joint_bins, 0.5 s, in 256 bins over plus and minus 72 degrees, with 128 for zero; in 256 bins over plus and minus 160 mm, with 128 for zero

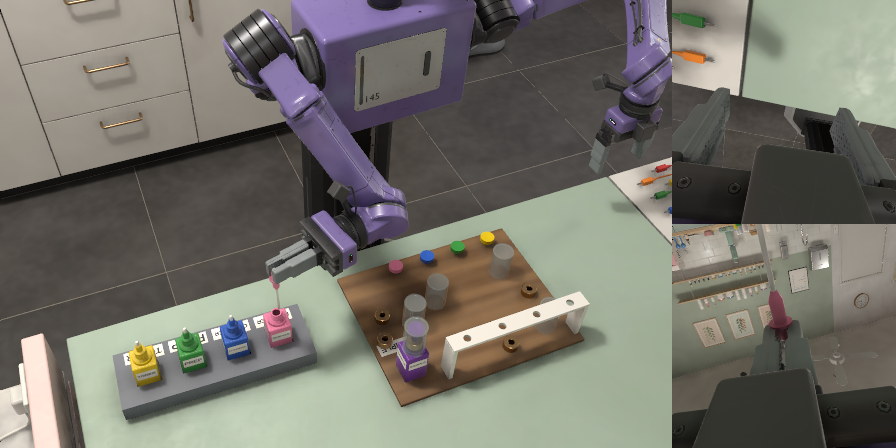R joints 140 19 19 113 -59 -136 15, 497 -407 1072, 18 -98 -3, 98 18 -1, 9. L joints 152 69 31 117 -42 -101 67, 432 339 981, 0 0 -100, 0 -100 0, 94. Torso joints 712. Base. Camera 1214 -629 1971, -62 28 -73, 41 91 0

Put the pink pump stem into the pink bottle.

127 127 128 128 128 128 129 0 128 128 128 128 128 128 128 255 128 128 128 128
